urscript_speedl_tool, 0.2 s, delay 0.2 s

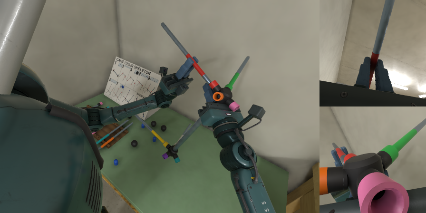R 176 229 400, -15 -31 94, 94 24 23, 18. L 108 163 433, 32 -89 -32, -76 -4 -65, 11. Base. Camera 677, 5 61 79, 100 -8 0

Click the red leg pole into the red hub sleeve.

speedl(in_tool([0.000, 0.000, 0.000, 0.00, 0.00, 0.00]), a=5) # right
rq_move(255) # right
speedl(in_tool([0.062, 0.032, -0.042, 0.21, -0.05, 0.00]), a=5) # left
rq_move(255) # left
set_base([0.000, 0.000, 0.00])
